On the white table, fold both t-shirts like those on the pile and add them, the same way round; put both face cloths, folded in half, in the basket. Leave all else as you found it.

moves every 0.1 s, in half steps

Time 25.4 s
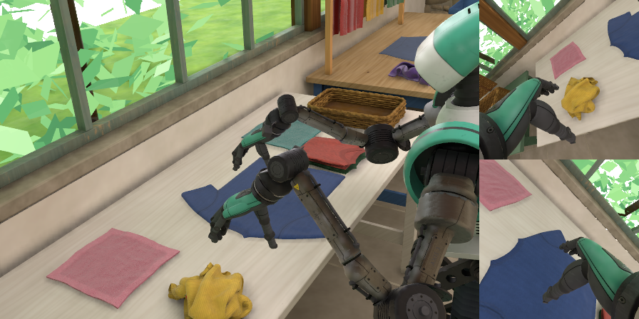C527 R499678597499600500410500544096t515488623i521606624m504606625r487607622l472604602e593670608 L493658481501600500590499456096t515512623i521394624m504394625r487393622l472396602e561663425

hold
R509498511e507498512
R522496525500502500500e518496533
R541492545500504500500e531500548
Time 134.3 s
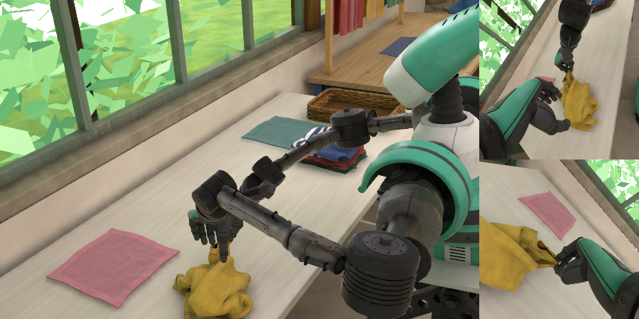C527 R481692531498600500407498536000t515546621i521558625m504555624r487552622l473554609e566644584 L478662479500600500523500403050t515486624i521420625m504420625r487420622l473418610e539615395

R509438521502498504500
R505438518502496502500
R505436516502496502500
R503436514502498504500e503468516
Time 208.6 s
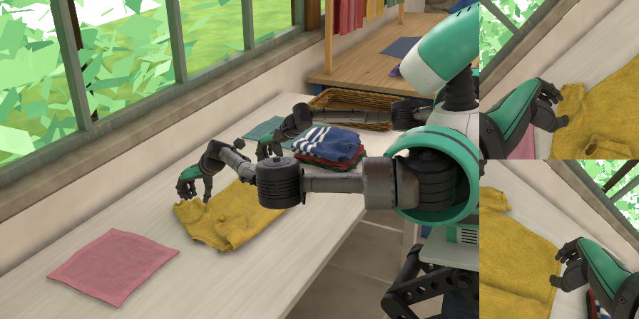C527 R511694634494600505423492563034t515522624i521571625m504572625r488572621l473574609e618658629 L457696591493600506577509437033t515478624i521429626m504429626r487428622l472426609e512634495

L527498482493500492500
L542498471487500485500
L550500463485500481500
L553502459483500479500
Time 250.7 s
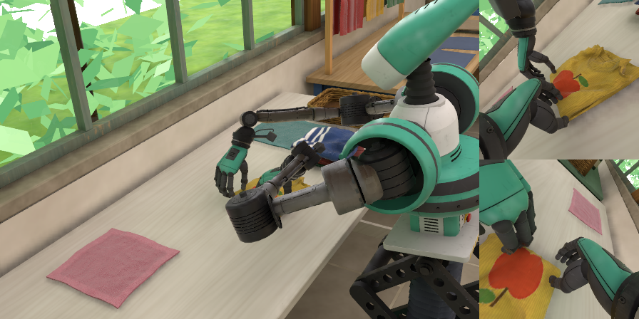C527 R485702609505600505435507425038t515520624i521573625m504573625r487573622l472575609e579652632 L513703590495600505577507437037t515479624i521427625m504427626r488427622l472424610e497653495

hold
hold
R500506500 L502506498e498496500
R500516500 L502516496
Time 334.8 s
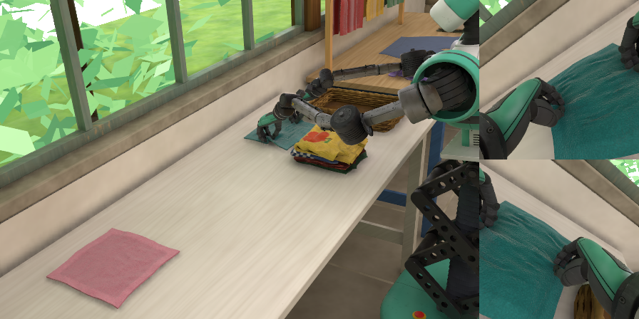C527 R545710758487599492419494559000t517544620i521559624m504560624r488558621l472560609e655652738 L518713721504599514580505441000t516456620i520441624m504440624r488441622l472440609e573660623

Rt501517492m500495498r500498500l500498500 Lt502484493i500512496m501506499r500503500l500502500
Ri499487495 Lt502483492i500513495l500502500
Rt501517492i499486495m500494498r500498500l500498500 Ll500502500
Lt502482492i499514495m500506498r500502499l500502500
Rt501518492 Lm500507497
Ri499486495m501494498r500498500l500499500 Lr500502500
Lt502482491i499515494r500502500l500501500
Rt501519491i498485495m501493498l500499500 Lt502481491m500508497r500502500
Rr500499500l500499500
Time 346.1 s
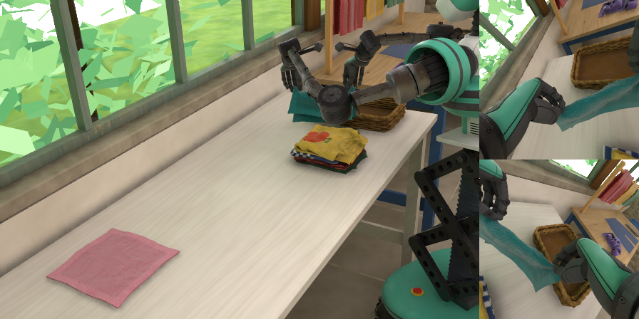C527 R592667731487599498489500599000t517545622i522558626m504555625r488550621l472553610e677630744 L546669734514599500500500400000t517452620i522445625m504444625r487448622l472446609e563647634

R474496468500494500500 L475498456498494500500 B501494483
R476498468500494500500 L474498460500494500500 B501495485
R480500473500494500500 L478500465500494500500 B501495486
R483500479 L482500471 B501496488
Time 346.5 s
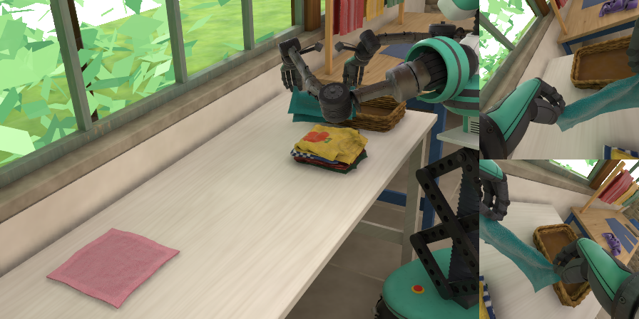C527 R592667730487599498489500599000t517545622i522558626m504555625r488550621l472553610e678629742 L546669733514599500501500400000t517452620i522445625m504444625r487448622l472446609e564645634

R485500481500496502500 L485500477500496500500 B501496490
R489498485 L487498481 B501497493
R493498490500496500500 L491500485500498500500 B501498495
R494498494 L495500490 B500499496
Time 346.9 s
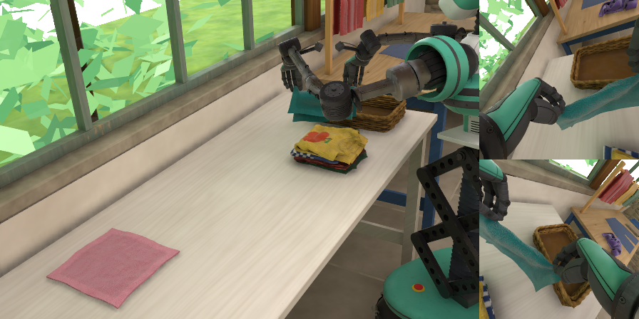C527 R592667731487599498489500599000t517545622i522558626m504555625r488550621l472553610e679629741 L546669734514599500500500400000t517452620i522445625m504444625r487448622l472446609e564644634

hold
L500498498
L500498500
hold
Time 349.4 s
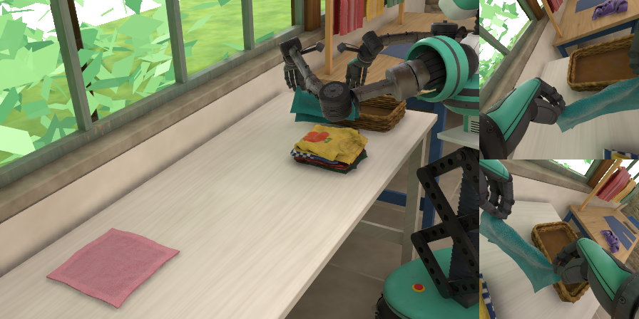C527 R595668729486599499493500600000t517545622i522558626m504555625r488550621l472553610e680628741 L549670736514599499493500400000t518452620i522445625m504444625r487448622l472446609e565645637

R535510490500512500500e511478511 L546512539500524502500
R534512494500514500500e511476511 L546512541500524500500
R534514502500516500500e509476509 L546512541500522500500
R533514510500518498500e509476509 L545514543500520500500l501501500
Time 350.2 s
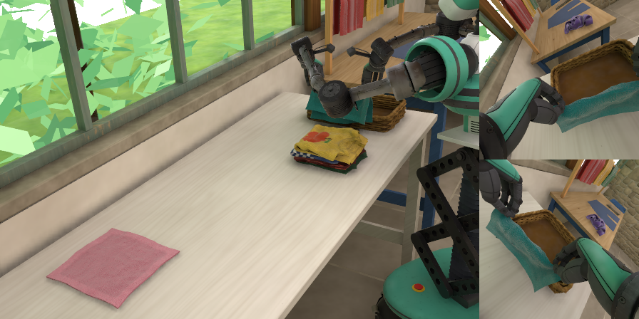C527 R609674732486599503515500599000t517546622i522558626m504556625r488550621l472553610e686621747 L568676754513599495465500406000t518452620i522445625m504444625r487448622l473447609e568651657

R532514538498508498500e529504524 L535514548500506500500
R529516542500510500500e529494522 L533514548500504502500
R529516544500510500500e527482518 L531514548
R529516544500512500500e525486516 L531516548502502500500
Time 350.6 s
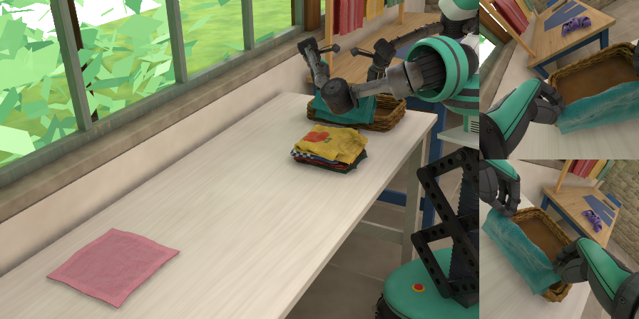C527 R615677741486599503521500598000t517546622i522558626m504556625r488550621l472553610e692620751 L575679764512599494463499407000t518452620i522445625m504444625r487448622l473447609e572652666

R527518542500510500500 L529518546502504500500
R528522540500510498500 L529522544
R526524538500508498500 L527524542500502500500
R526528538500508500500 L525528542500504500500
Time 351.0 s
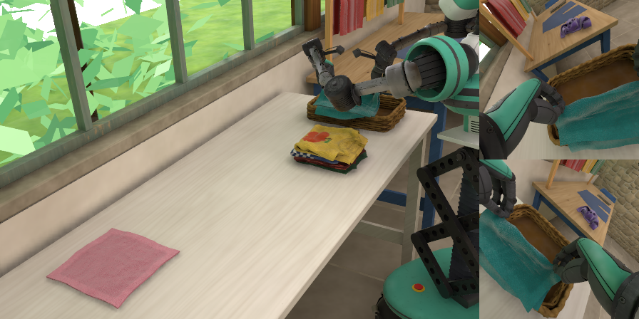C527 R621681749487599504528500596000t517546622i522558626m504556625r488550621l472553610e697621754 L581683773513599494460500408000t518452620i522445625m504444625r487448622l473447609e576653674

R524532538500508500500 L523532542502506500500
R522534535500508500500 L524534538502506500500
R518530527500506500500i497482493 L518528529
R513522519500504500500 L511520521
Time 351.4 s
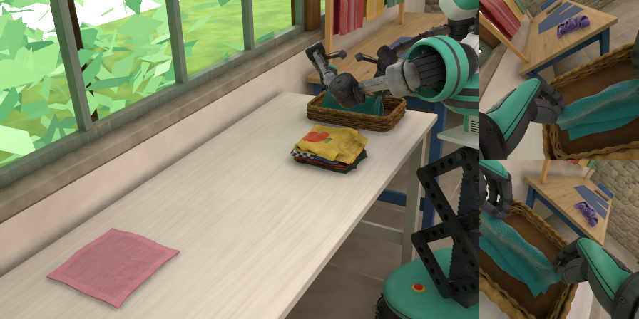C527 R625688756487599504533500594000t517546622i522558626m504556625r488550621l472553610e702624757 L586690780513599494457500410000t518452620i522444625m504444625r487448622l473447609e582654681

R505510508 L505510510
Ri500481492
L500498500500502502500
Rt502522489
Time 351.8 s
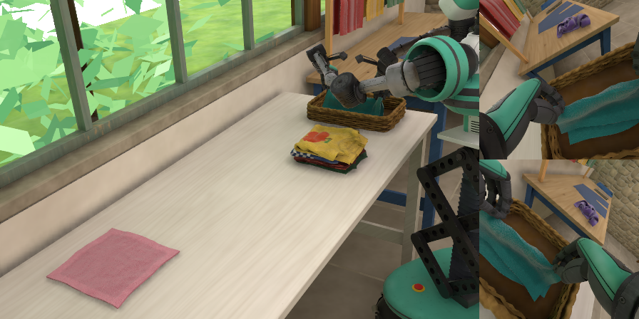C527 R626690757487599504534500594000t518546622i524557626m504555625r488550621l472553610e702625757 L587692782512599494457500410000t518452620i522444625m504444625r487448622l473447609e583654683

L500498500
hold
Rm501493497r500499500l500499500
R502500500502502500500 L500500500
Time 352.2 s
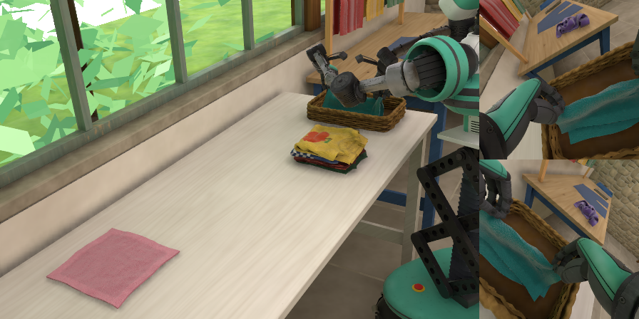C527 R626689757487599504534500594000t518546622i525557626m504555625r488550621l472552610e702625757 L587691782512599494456500410000t518452620i522444625m504444625r487448622l473447609e583653683

R506506506502504500500 L504506506
R509514513500506500500 L509512515500502500500
R513520521498506500500e508504504 L513520521500504500500
R515524523500508500500e510504505 L515524523500504500500
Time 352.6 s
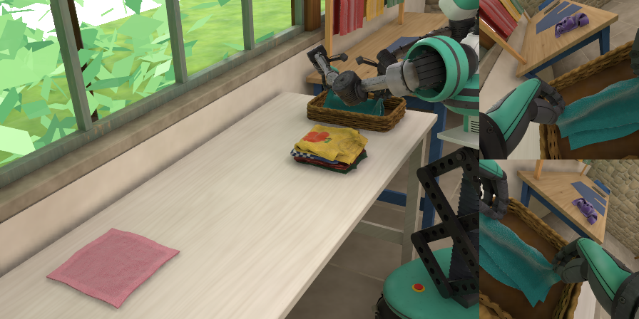C527 R628693760488599505538500593000t518546622i525557626m505555625r488549621l472552609e703626758 L588695785512599493455500411000t518452620i522444625m504444625r487448622l473447609e585653686

R515528523 L515528523500504500500
R515528521500504500500 L513526523
R515530521 L513530523
R515530519500502500500 L513530523
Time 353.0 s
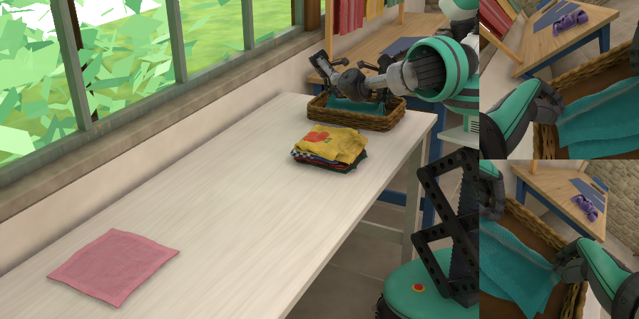C527 R631699765488599505540500592000t518546622i525557626m505555625r488549621l472552609e705628759 L591701789512599493453500412000t518452620i522444625m504444625r487448622l473447609e590653691

R513532519 L513532521
R511530517 L511530517
R509524513 L507524512
R505514508 L503514508
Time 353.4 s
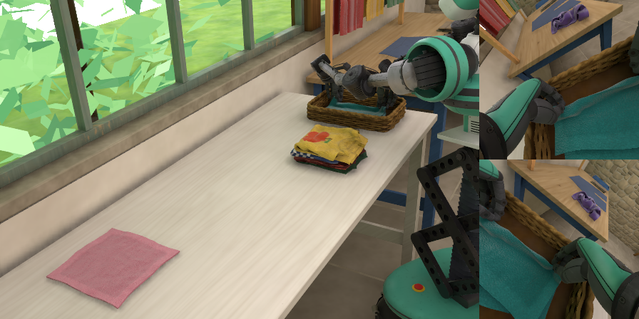C527 R633704768488599505541500591000t518546622i525557626m505555625r488549621l472552609e707631759 L593706792512599493453499412000t518452620i522444625m504444625r487448622l473447609e595652695

R504508502 L502506504
Lt501484492
R500500498 Lt501485493
Lt501483492
R500496500 L500498500i498514494
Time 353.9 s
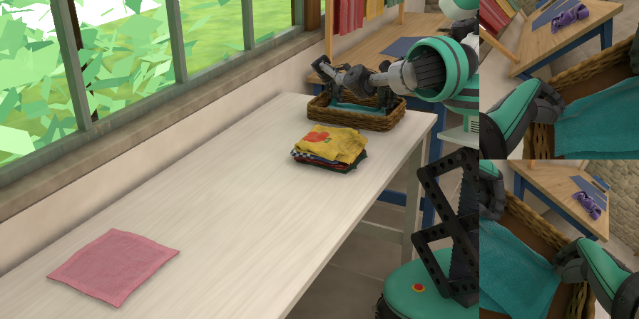C527 R633705768488599506541500591000t518546622i525557626m505555625r488549621l472552609e708632759 L593707793512599493453500411000t518451621i522444625m504444625r487448622l473447609e596652696

R498490496 L496490496t501483491m500508496l499500500
R496482494 L493480490500498500500i499515494r500501500
R493474490500498500500e498482500 L489468481500496500500
R491470485e494480498 L488462475500494500500t501483491
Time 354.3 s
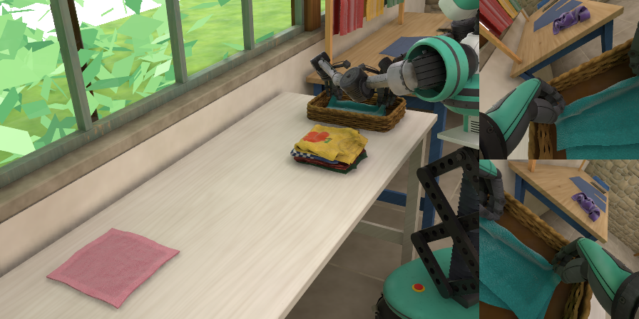C527 R632701767487599505540500592000t518546622i525557626m505555625r488549621l472552610e707630759 L592702790512599494455500411000t517451620i523444625m503444625r487449622l473447609e593653693

R491468483500496500500 L486460471500494500500
R491470483500496500500i495483493 L484462471500494500500i497515494
R491470483500494500500 L484464469500494500500
R489470481500494500500 L484466469500492498500t501483491
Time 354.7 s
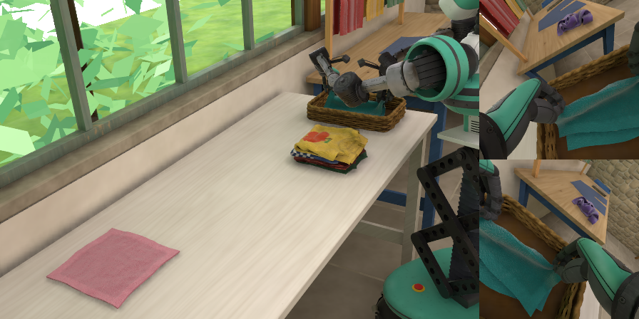C527 R630695764487599505537500593000t517546622i523557626m504555625r488549621l472552609e706627759 L589695785512599495459500409000t517451620i522445625m503444625r487449622l473447609e586654686

R489472479500492500500i497482492m500492497 L482468467500492498500l500501500
R489474477500492500500 L480472465500492500500e468498462
R489476477500490500500 L480476463500490500500
R487480477500488500500 L480482463500490500500
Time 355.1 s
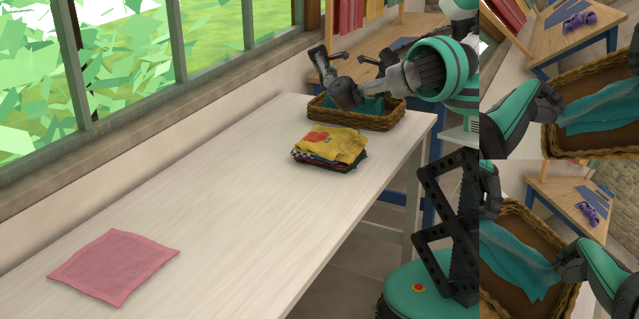C527 R627690759487599504531500595000t516546622i522557626m504555625r488549621l472552609e705625758 L585690778513599496465501406000t517451620i522445625m503444625r487449622l473448609e579655678

R489486481500488500500 L484488469
R493490488500492500500 L487492477498496500500
R498496494500496500500
hold
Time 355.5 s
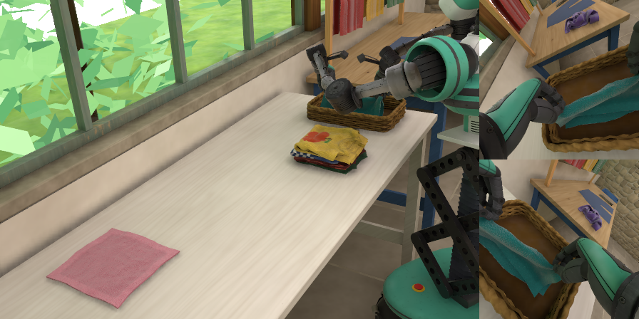C527 R626688757487599504526500597000t516546622i522557626m504555625r488549621l472552609e704624758 L583688774513599496468500405000t517451620i522445625m503444625r487449622l473448609e577655673

hold
hold
hold
hold
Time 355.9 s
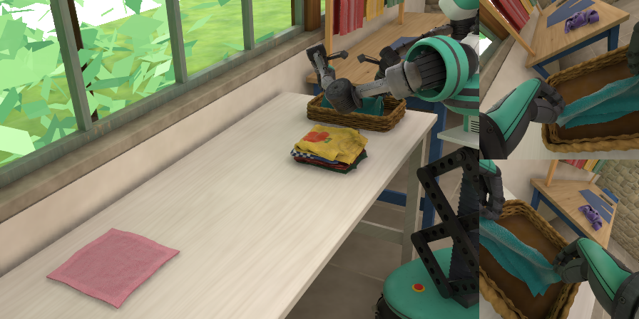C527 R626689757487599504526500597000t516546622i522557626m504555625r488549621l472552609e704624758 L583688774513599495468500405000t517451620i522445625m503444625r487449622l473448609e577655673

R500496496500498500500 L498496494
R500492494 L499494488500498500500
R503488490500496500500 L497492480500496500500
R503488488500496500500e502486500 L496490476500496500500
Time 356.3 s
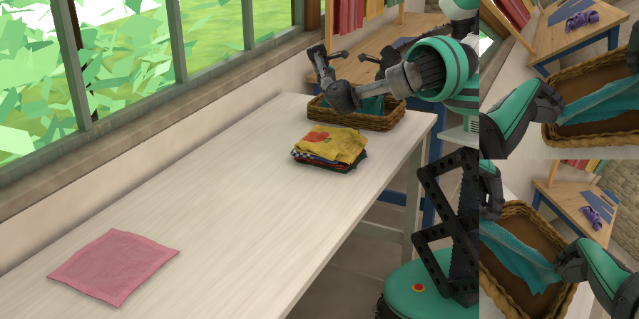C527 R626687756487599504524500597000t516546622i522557626m504555625r488549621l472552610e704623758 L583688772513599496469500405000t517451620i522445625m503444625r487449622l473448609e576656671

R501490490500496500500 L495492478500496500500
R500492494 L497492484
R502496496 L499496492500498500500
hold
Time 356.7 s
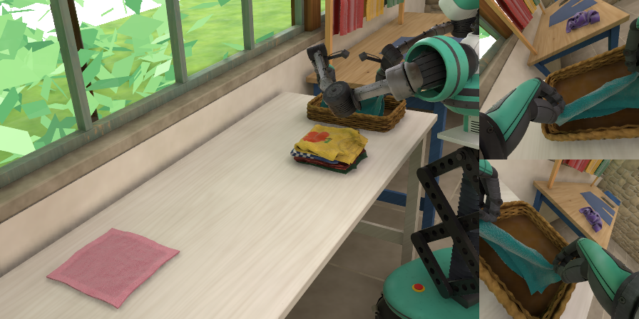C527 R626686754486599503523500597000t516546622i522557626m504555625r488549621l472552609e704621758 L582686769513599496471500404000t517451620i522445625m503444625r487449622l473448609e574656667

hold
hold
hold
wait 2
R495498490 L497498492
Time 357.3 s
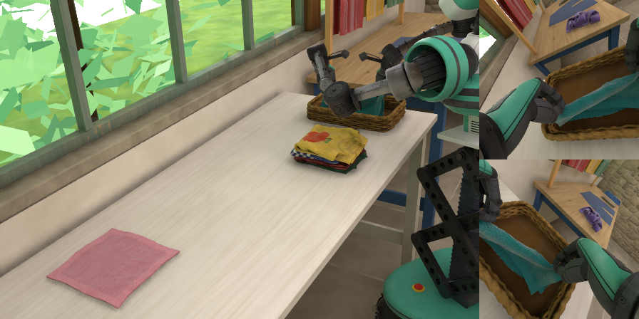C527 R626686754486599503523500597000t516546622i522557626m504555625r488549621l472552609e705621758 L582686769513599496471500404000t517451620i522445625m503444625r487449622l473448609e574656667

R489496479 L491498485500502500500
R486496475500502500500 L491504485
R489498481 L494510494500504500500
R498508498500502500500 L500516506
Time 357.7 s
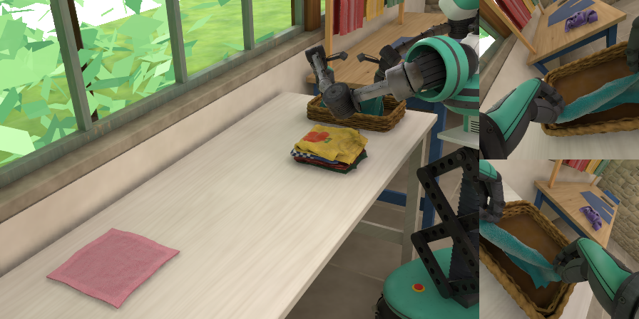C527 R623686750487599503524500597000t516546622i522557626m504555625r488549621l472552609e701622756 L580687766513599496469500405000t517451620i522445625m503444625r487449622l473448609e573656665

R507516514 L505520516
R512518525500502500500 L510520525
R514514527 L512516527500502500500
R514512527500502500500 L512514527
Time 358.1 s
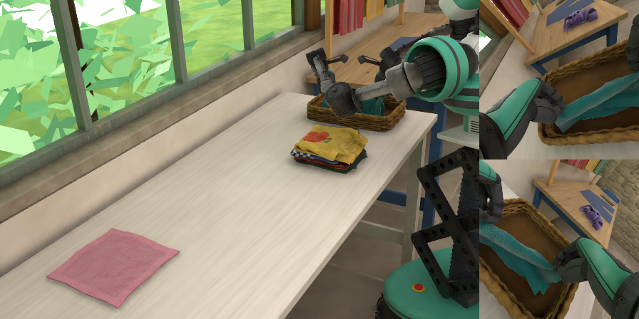C527 R626689755487599504525500597000t516546622i522557626m504555625r488549621l472552609e703623758 L583691771513599495468500405000t517451620i522445625m503444625r487449622l473448609e576657669

R514514525 L510516525
R513518523500502500500 L511518523
R513520523 L511520521
R513520521 L511520521
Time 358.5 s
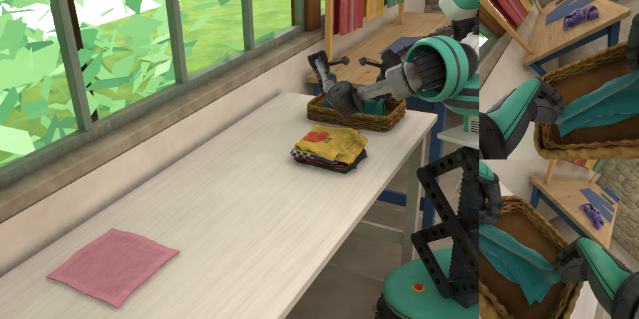C527 R628693760487599504526500597000t516546622i522557626m504555625r488549621l472552609e706625759 L585695776513599495468500405000t517451620i522445625m503444625r487449622l473448609e578658673

R513522521e512502505 L509522521
R511524519 L509522521
R511524517 L509522519
R511524515 L509524517
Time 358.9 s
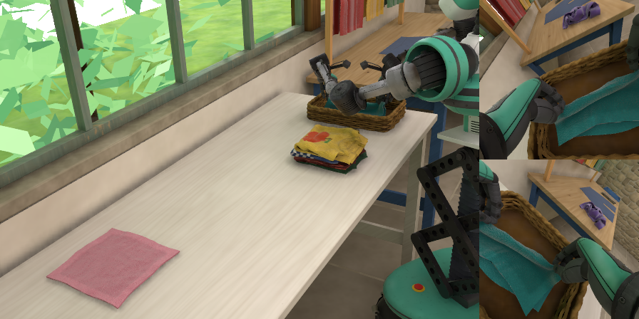C527 R630698764487599504526500597000t516546622i522557626m504555625r488549621l472552609e709626760 L587700780513599495468500405000t517451620i522445625m503444625r487449622l473448609e581659677

R511526515 L509524517
R509528515 L509526517
R507528512 L507524516
R505522510 L505520512
